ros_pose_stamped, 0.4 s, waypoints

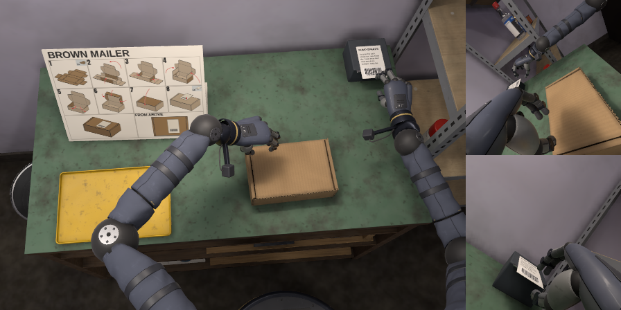R 774 -290 105, 70 -1 -71, 71 -1 70, 33, tips 15 23 124, 24 71 126, 7 70 125, -10 40 66, -21 39 60. L 583 86 156, 4 -18 -98, -20 96 -18, 35, tips 15 -21 124, 24 -72 125, 6 -72 125, -10 -40 66, -21 -39 59. Base. Camera 145 201 1266, 36 -3 -93, -8 -100 0
right_pose: {position: {x: 0.7736, y: -0.2903, z: 0.1050}, orientation: {x: 0.660, y: 0.649, z: 0.267, w: 0.269}}
right_gripper: {position: 0.0328}
right_thumb: {thumb_x: 0.0148, thumb_y: 0.0227, thumb_z: 0.1243}
right_index: {index_x: 0.0239, index_y: 0.0708, index_z: 0.1259}
right_middle: {middle_x: 0.0067, middle_y: 0.0704, middle_z: 0.1252}
right_ring: {ring_x: -0.0097, ring_y: 0.0404, ring_z: 0.0662}
right_little: {little_x: -0.0214, little_y: 0.0388, little_z: 0.0599}
left_pose: {position: {x: 0.5829, y: 0.0862, z: 0.1560}, orientation: {x: -0.102, y: 0.991, z: -0.090, w: 0.009}}
left_gripper: {position: 0.0354}
left_thumb: {thumb_x: 0.0149, thumb_y: -0.0215, thumb_z: 0.1243}
left_index: {index_x: 0.0237, index_y: -0.0722, index_z: 0.1250}
left_middle: {middle_x: 0.0062, middle_y: -0.0717, middle_z: 0.1253}
left_ring: {ring_x: -0.0099, ring_y: -0.0403, ring_z: 0.0659}
left_little: {little_x: -0.0209, little_y: -0.0394, little_z: 0.0595}
base: {forward: 0.0000, left: 0.0000, turn_left: 0.000}

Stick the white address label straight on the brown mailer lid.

right_pose: {position: {x: 0.7969, y: -0.2929, z: 0.0860}, orientation: {x: 0.620, y: 0.609, z: 0.345, w: 0.354}}
right_gripper: {position: 0.0181}
right_thumb: {thumb_x: 0.0148, thumb_y: 0.0327, thumb_z: 0.1243}
right_index: {index_x: 0.0239, index_y: 0.0638, index_z: 0.1249}
right_middle: {middle_x: 0.0067, middle_y: 0.0654, middle_z: 0.1252}
right_little: {little_x: -0.0216, little_y: 0.0388, little_z: 0.0596}
left_pose: {position: {x: 0.5821, y: 0.0859, z: 0.1549}, orientation: {x: -0.103, y: 0.991, z: -0.085, w: 0.008}}
left_gripper: {position: 0.0358}
left_thumb: {thumb_x: 0.0150, thumb_y: -0.0213, thumb_z: 0.1243}
left_index: {index_x: 0.0229, index_y: -0.0718, index_z: 0.1245}
left_middle: {middle_x: 0.0062, middle_y: -0.0724, middle_z: 0.1250}
left_ring: {ring_x: -0.0099, ring_y: -0.0403, ring_z: 0.0664}
left_little: {little_x: -0.0213, little_y: -0.0394, little_z: 0.0588}
base: {forward: -0.0002, left: 0.0000, turn_left: 0.000}
